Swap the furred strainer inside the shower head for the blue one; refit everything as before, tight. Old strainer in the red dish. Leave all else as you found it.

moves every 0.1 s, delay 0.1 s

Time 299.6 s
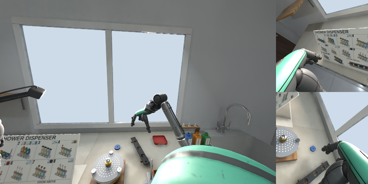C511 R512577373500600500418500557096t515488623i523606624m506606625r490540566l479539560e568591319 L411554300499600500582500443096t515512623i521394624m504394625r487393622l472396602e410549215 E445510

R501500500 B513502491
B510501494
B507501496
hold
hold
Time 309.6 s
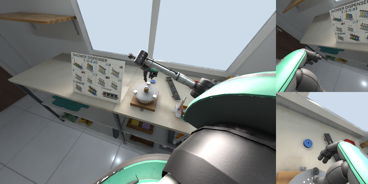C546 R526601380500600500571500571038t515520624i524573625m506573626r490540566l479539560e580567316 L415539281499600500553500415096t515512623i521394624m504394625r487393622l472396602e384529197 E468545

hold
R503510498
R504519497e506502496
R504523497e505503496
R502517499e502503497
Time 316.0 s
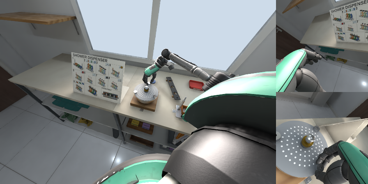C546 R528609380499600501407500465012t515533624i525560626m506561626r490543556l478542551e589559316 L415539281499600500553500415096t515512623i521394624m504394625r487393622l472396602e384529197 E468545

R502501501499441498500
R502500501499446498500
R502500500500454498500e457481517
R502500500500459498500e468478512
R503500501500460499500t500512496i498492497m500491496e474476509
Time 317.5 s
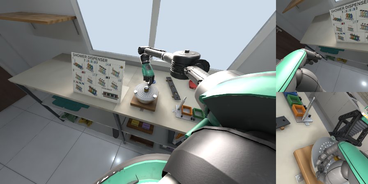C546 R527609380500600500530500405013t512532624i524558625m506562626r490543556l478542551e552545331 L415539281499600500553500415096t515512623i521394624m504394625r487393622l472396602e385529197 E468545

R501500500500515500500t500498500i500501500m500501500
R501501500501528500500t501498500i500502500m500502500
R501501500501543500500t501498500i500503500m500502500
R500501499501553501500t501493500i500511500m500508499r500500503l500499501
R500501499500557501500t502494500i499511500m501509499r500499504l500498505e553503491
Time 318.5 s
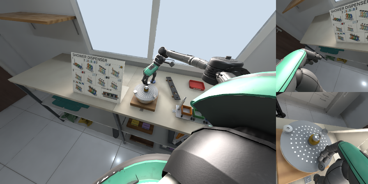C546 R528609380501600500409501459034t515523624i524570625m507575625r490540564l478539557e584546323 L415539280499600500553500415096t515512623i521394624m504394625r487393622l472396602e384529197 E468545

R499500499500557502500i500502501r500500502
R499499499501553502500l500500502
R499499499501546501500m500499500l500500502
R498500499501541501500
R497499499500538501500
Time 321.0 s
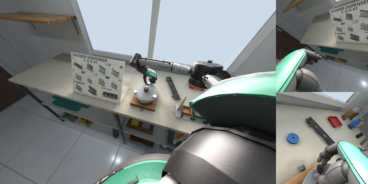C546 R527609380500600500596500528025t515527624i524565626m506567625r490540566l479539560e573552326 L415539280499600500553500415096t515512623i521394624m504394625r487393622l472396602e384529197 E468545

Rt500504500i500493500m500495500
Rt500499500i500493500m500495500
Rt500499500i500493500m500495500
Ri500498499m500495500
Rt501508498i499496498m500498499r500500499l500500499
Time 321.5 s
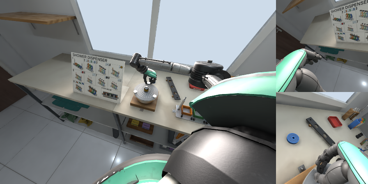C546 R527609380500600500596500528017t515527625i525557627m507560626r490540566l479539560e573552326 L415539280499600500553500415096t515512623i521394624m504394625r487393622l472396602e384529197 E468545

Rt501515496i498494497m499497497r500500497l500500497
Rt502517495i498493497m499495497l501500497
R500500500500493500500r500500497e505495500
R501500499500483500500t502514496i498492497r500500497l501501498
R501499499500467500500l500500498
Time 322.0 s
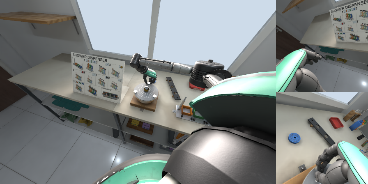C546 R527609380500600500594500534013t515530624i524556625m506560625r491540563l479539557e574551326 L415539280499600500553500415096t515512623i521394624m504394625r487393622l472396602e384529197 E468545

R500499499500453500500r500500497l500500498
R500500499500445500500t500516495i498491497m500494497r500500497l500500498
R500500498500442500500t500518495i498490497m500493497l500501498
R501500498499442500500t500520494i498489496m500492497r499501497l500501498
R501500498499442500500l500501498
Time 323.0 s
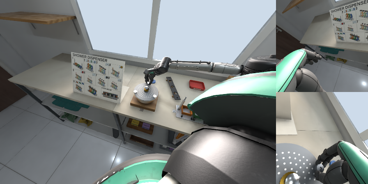C546 R527609379501600500448501586012t515532624i525557626m506560625r490541557l478542551e605538309 L415539280499600500553500415096t515512623i521394624m504394625r487393622l472396602e384529197 E468545

R503500500500462501500
R503501500500462500500
R503501501500459499500e488503512
R503501501499456499500
R503501501499451500500
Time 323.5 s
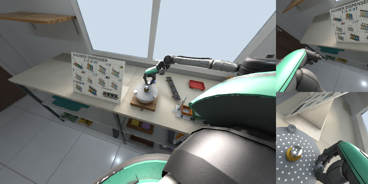C546 R527609379500600500405500532012t515532624i525557626m506560625r490543556l478542551e603539311 L415539280499600500553500415096t515512623i521394624m504394625r487393622l472396602e384529197 E468545

R503501501499447500500
R503501501499443500500
R503501502499442499500
R502501502500442499500
R502501502500442499500
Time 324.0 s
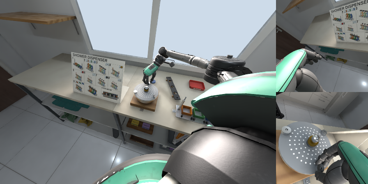C546 R527608379499600500418499443012t515532624i525557626m506561625r490543556l478542551e585545323 L415539280499600500553500415096t515512623i521394624m504394625r487393622l472396602e384529197 E468545

R502501502500442498500
R501500502499442498500
R501500502499442498500e447493507
R500500502499443498500
R500499502500459499500
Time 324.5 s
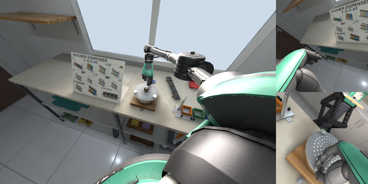C546 R527609379499600500504500400012t514532624i525557626m506561625r490543556l478542551e556546331 L415539281499600500553500415096t515512623i521394624m504394625r487393622l472396602e384529197 E468545

R501500501500481499500i497488496m500489495
R501500501
hold
hold
R500500501500502500500t501510497i498493497m500493497
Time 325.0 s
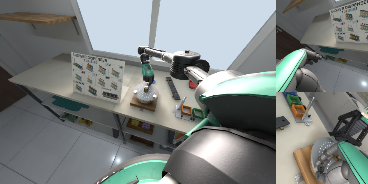C546 R527609380500600499530499405012t514532624i524556626m506561625r490543556l478542551e552545331 L415539281499600500553500415096t515512623i521394624m504394625r487393622l472396602e384529197 E468545

R501500501500504500500t500502500i500499500m500499500
R501500500501511500500t500499500i500501500m500501500
R501500500501520500500t500499500i500501500m500501500
R501501500500535500500t501498500i500502500m500502500
R500501500500548501500t501498500i500503500m500502500e528503498
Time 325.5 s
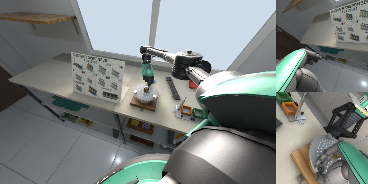C546 R527609379500600500511500401016t513529624i525558626m506563626r490543556l478542551e554545331 L415539281499600500553500415096t515512623i521394624m504394625r487393622l472396602e384529197 E468545

R500501500500556501500t501493500i500511499m500507499r500498502l500499502
R500500499501558501500i500515498m500508499r500499504l501498503
R501500499500558501500t501497500i499514498m500507499r500497505l501498506
R501499499501558501500i498507499m500502500r500499506e564495477
R500499499501558502500i499499501l500500503
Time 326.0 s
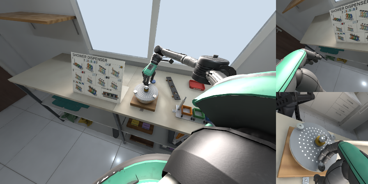C546 R528609379501600500425500434035t514523624i524574624m506572625r490540561l479540556e575547326 L415539280499600500553500415096t515512623i521394624m504394625r487393622l472396602e384529197 E468545

R499499498501557502500i500496501m500498500r500501503l500500502
R499499499501556502500m500498500r500500502l500500502
R499499499501555502500r500500502
R499499499501550501500
R499499498501544501500
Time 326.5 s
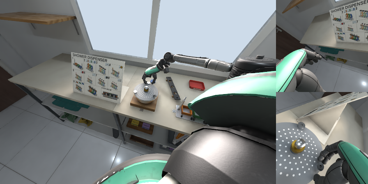C546 R527609379500600500403501526032t515524624i524571625m506570625r490540565l479540559e600541313 L415539280499600500553500415096t515512623i521394624m504394625r487393622l472396602e384529197 E468545

R498499499501540501500
R498499499500538502500
R498500499500538501500
R499500500500541500500
R499500501500544500500
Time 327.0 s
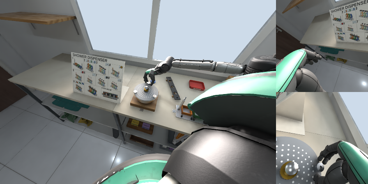C546 R527609379500600500442500582032t515524624i524571625m506570625r490541566l479540559e606537308 L415539280499600500553500415096t515512623i521394624m504394625r487393622l472396602e384529197 E468545

R499499501500549500500e485507514
R499499501500554500500
R499498502501557500500
R500500502501558499500
R500500502500558499500
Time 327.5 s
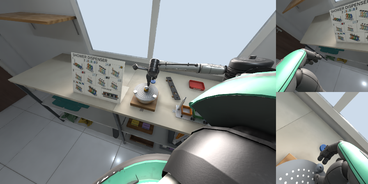C546 R527609380499600500527500596032t515524624i524571625m506570625r490541566l479540559e598542315 L415539281499600500553500415096t515512623i521394624m504394625r487393622l472396602e384529197 E468545

R500500501499558499500e453516524
R500500500499558499500
R500500500500554499500
R500500499499536499500
hold
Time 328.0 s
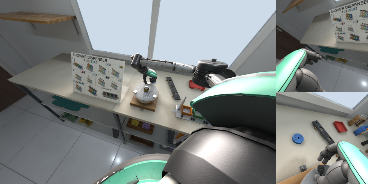C546 R527609380500600501594500533032t515524624i524571625m506570625r490541566l479540559e576550325 L415539280499600500553500415096t515512623i521394624m504394625r487393622l472396602e384529197 E468545

hold
R501499499500500500500
hold
hold
Rt500504500i500496500m500496500
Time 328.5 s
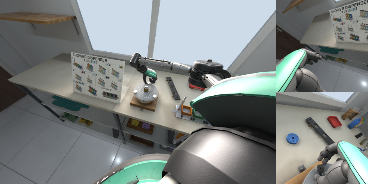C546 R527608380500600500596500527032t515524624i524571625m506570625r490541566l479540559e573551326 L415539280499600500553500415096t515512623i521394624m504394625r487393622l472396602e384529197 E468545

hold
R500500500t500504500i500496500m500496500
Rt500504500i500496500m500496500
Ri500496500m500496500
Rt500499500i500496500m500496500
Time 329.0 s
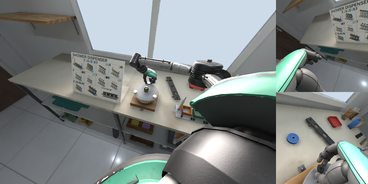C546 R527609380500600500596500527022t515528624i524565625m506564625r490541566l479540559e573551326 L415539280499600500553500415096t515512623i521394624m504394625r487393622l472396602e384529197 E468545

Ri500496500m500496500
Ri500496500m500496500
Ri500496500m500501500
Ri500496500
Ri500496500
Rt500501500i500499500
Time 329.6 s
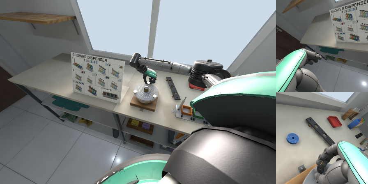C546 R527609380500600500596500527019t515527624i524558625m506562625r490541566l479540559e573551326 L415539280499600500553500415096t515512623i521394624m504394625r487393622l472396602e384529197 E468545

Rt501507499i499498499m500497499
Rt501510498i499497499m500495499r500500497l500500497
R500500499500495500500l501500497
R500500500500488500500t501510497i499495498m500496498r500500497
R500500500500474500500t501511497i499494497m500495497r500500497l501501498
R500500499500458500500t500512497i499493498m500494498l500500498e533487490
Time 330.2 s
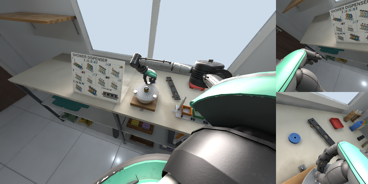C546 R527609380500600500594500534015t516530624i524558625m506561625r490540563l479540557e575551326 L415539280499600500553500415096t515512623i521394624m504394625r487393622l472396602e384529197 E468545

R500499499500447500500i499494498r500500497l500500498
R500499499500443500500t500513496m499494498r500500497l500500498
R500500498499442500500t500515495i498493497m499493497l500501498
R501500498499442500500t500517495i498492497r499501498l500501498
R501500498500444500500m500492496r499501498l500501498
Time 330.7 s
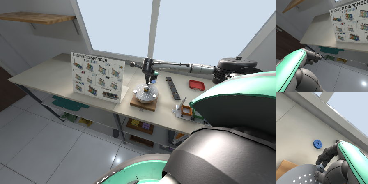C546 R527609380500600500535500594013t516531624i524557625m506560625r491540559l479540553e593544318 L415539280499600500553500415096t515512623i521394624m504394625r487393622l472396602e384529197 E468545

R502500498500446501500i498491496
R502500498500449501500r500501499l500501499
R502500499500454501500
R502500500500458501500
R502500501500461500500m500490496r500501499
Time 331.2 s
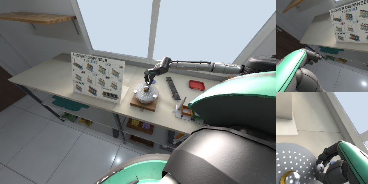C546 R527609379501600500447500585013t516532624i524558625m506561625r490542556l478542551e605538308 L415539280499600500553500415096t515512623i521394624m504394625r487393622l472396602e384529197 E468545

R503500501500462500500
R503500501499461500500
R503501501499458500500
R503501501499454500500e478510519
R502501502499449500500
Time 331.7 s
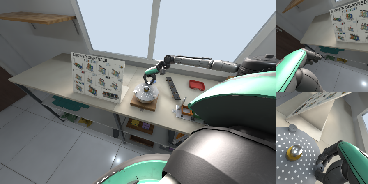C546 R527608379500600500405500531013t516532624i524558625m506561625r490543556l478542551e602540311 L415539280499600500553500415096t515512623i521394624m504394625r487393622l472396602e385529197 E468545

R502501502499444499500t498514495
R502501502499442499500
R502501502499442499500
R502501502499442499500e437503525
R501500502499442498500
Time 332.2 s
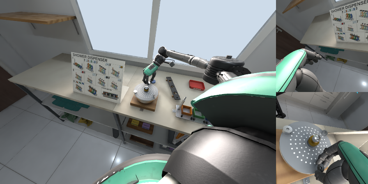C546 R527608379499600501420500440013t516532624i524558625m506561625r490543556l478542551e582546324 L415539280499600500553500415096t515512623i521394624m504394625r487393622l472396602e384529197 E468545

R501500502499442498500
R500500502499442498500
R500499501499442498500
R500499501499452498500
R500499501499473499500
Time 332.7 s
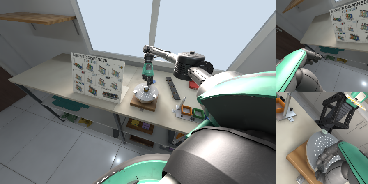C546 R527609380499600500507500400013t514532623i524558625m506562625r490543556l478542551e555546331 L415539281499600500553500415096t515512623i521394624m504394625r487393622l472396602e384529197 E468545

hold
hold
hold
R500499500500502499500t501512496i498493498m500491496
R501499500500505499500t500505499i499497499m500497499
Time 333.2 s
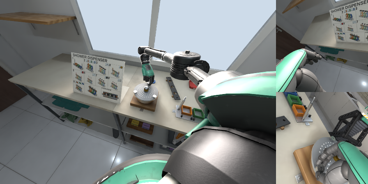C546 R527609380499600499531500405013t514532623i524557625m506562625r490543556l478542551e552545331 L415539281499600500553500415096t515512623i521394624m504394625r487393622l472396602e384529197 E468545

R501500500500512500500t500499500i500501500m500501500
R500500500500520500500t500499500m500501500
R500500500500535500500t500499500i500502500m500501500e513500499
R500500499500549500500t500498500i500502500m500502500
R500500499501556501500t501495500i500507500m500505500r500500501l500500501
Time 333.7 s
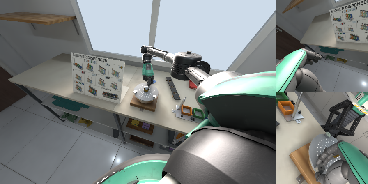C546 R527609380500600500503500400017t513530624i524559625m506564625r490543556l478542551e554546331 L415539281499600500553500415096t515512623i521394624m504394625r487393622l472396602e384529197 E468545

R500500499501557501500t501494501i500511500m500506500r500500503l501498503
R501500500500557501500m500504500r500499504l501497504e561498483
R500499499500558502500t501498500i500505500r500498506l500499504
R500499499500558502500t501499500r500500504l500500503
R500499499501557501500r500500504l500500503
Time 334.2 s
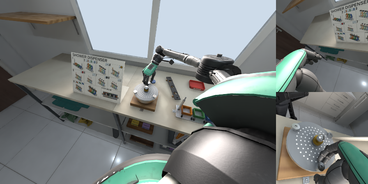C546 R527609380501600500418501442032t514524624i524571625m506570625r490541560l478540555e581545324 L415539280499600500553500415096t515512623i521394624m504394625r487393622l472396602e384529197 E468545

R500499499501556501500r500500502
R499499499501554501500r500500502l500500502
R499500498501549501500r500500502
R499500499501543501500r500499501l501500501
R499499499501539502500r500499501
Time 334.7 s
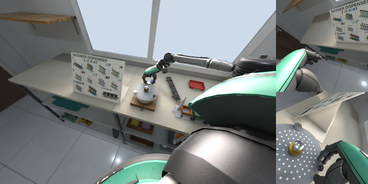C546 R527609379501600499405501533033t515523624i524571625m506570625r490541565l478540559e602539312 L415539280499600500553500415096t515512623i521394624m504394625r487393622l472396602e384529197 E468545

R499499499501538501500l501499501
R498500499500539501500
R499500500500541500500
R499499501500543500500
R499499501500548500500e485506514
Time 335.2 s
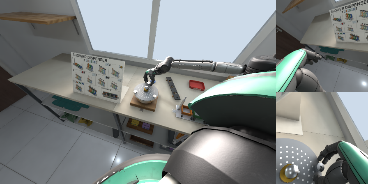C546 R527609379500600500448500585033t515523624i524571625m506570625r490540566l479539560e605538308 L415539280499600500553500415096t515512623i521394624m504394625r487393622l472396602e384529197 E468545

R499499502500554500500
R499499503501557500500
R500500502501558499500
R500500501500558499500
R500500501499558499500
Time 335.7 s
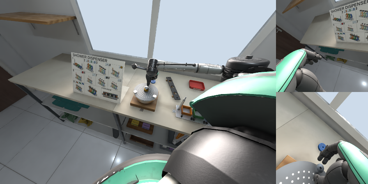C546 R527609380499600501535500594033t515523624i524571625m506570625r490540566l479539560e594543317 L415539281499600500553500415096t515512623i521394624m504394625r487393622l472396602e384529197 E468545

R500500501499558499500e453515520
R500500500500555499500
R500499499500538499500
hold
hold
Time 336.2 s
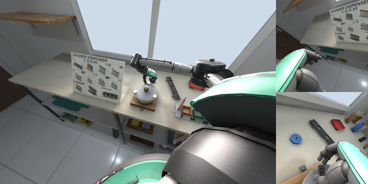C546 R527608380500600501595500530033t515523624i524571625m506570625r490540566l479539560e574551326 L415539280499600500553500415096t515512623i521394624m504394625r487393622l472396602e384529197 E468545

R501500499499500500500
hold
hold
Rt500505500i499496500m500495500
hold
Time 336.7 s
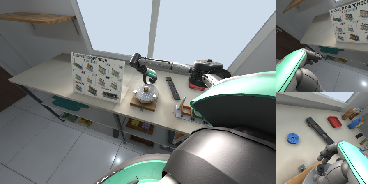C546 R527609380500600500596500528033t515523624i524571625m506570625r490540566l479539560e573551326 L415539281499600500553500415096t515512623i521394624m504394625r487393622l472396602e384529197 E468545

Rt500505500m500495500
Rt500505500i500496500m500495500
Rt500504500m500495500
Rt500499500i500497501m500495500
Ri500496501m500499500
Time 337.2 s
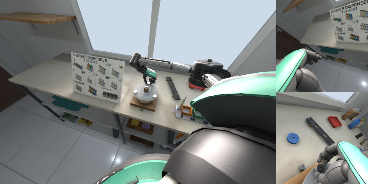C546 R527609380500600500596500528019t515529625i523565625m506563626r490540566l479539560e573551326 L415539280499600500553500415096t515512623i521394624m504394625r487393622l472396602e384529197 E468545

Ri500495500
Ri500493499m500500499
Ri500493500
Ri500497500
Rt501507499i499498499m500497499l500500499
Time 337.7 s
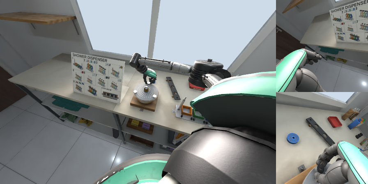C546 R527609380500600500596500528018t515528625i524558626m506562625r490540566l479539560e573551326 L415539280499600500553500415096t515512623i521394624m504394625r487393622l472396602e384529197 E468545

Rt501511497i499497497m500495498r500500497l500500497
hold
R500499500500497500500t501510497i499495498m499494498r500500497l501500497
R500499500500489500500t501512497i499494498m499493498r500500497l501501497
R500499500500475500500r500500497
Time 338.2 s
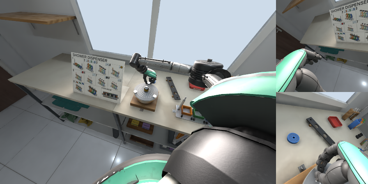C546 R527609380500600500596500529014t515530624i524558625m506561625r490540563l479539557e573551326 L415539280499600500553500415096t515512623i521394624m504394625r487393622l472396602e384529197 E468545

R500499499500459500500i499494498m500493497r500500497l500500498
R500499499500448500500r500500497l500500498e542484485
R500499499500443500500t499513496l500500498
R500499498500442500500t499515495i498493498m500493497r500501498l500501498
R501500498500442500500t499517494i498492497m500492496
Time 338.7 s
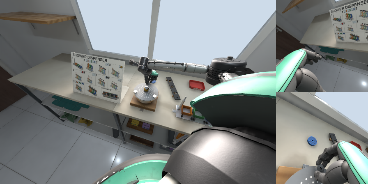C546 R527608380500600500554500584013t517531624i524557625m506560625r491540559l479540553e589545321 L415539280499600500553500415096t515512623i521394624m504394625r487393622l472396602e384529197 E468545

R501500498500444501500t499518494m500491496r499501499l500501499
R502500498499447501500r499501499l500501499
R502500498499450500500
R502500499500455500500t498516495i498490497m500490496r500501499
R502500500500459501500
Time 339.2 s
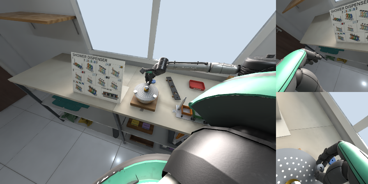C546 R527608379501600500463501593013t516532624i523558625m506561625r490541557l478541551e604538310 L415539280499600500553500415096t515512623i521394624m504394625r487393622l472396602e384529197 E468545

R503500500500461501500
R503500501500462500500
R503501501499461500500
R503501501499458500500
R503501501499455500500e480509517
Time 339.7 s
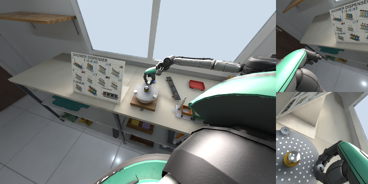C546 R527608379500600500412500547013t516532624i523558625m507561625r490542556l478541551e604538310 L415539280499600500553500415096t515512623i521394624m504394625r487393622l472396602e384529197 E468545

R503501502499450499500
R503501502499445499500
R502501502499442500500
R502501502499442499500e443510530
R502501502499442499500t497516494i499491496m499489495r500501499
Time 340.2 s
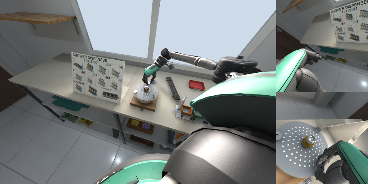C546 R527608379499600501408500461013t516532624i523558626m507562625r490542556l478541551e588545321 L415539281499600500553500415096t515512623i521394624m504394625r487393622l472396602e384529197 E468545

R502500502499442498500
R501500502499442498500
R500500502499442498500
R500499502499442498500t501515495m500488495
R500499501499449498500e471492503
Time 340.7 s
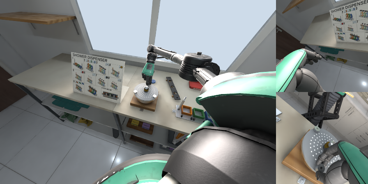C546 R527608380499600500483500401012t513533623i524557625m506562625r490543556l478541551e559546331 L415539280499600500553500415096t515512623i521394624m504394625r487393622l472396602e384529197 E468545

R500499501500469498500
R500499501500488499500
hold
hold
R500499500500503499500t502514495i498494498m499489495
